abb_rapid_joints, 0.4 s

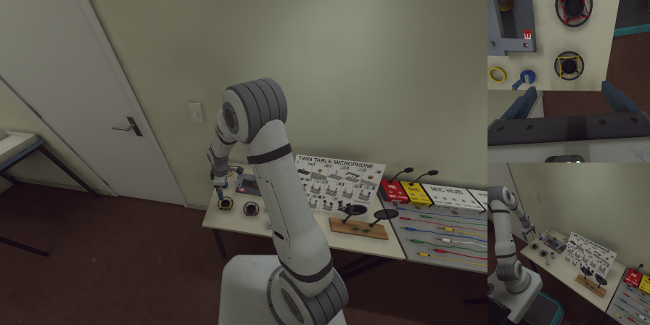R joints -31 34 114 0 32 125, 475 254 178, 1 0 -100, -100 6 -1, 106. Torso joints 596. Base. Camera 4 151 848, 69 0 -72, 1 -100 0
MoveAbsJ [-31.5,34.4,113.6,-0.1,31.6,124.9], vmax, fine, tool0;
g_MoveTo 106.0;
Set_torso [596.3];
Set_base [0.0,0.0,0.0];

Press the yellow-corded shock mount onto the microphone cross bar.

MoveAbsJ [-31.5,34.2,113.7,-0.1,31.8,124.9], vmax, fine, tool0;
Set_torso [574.0];
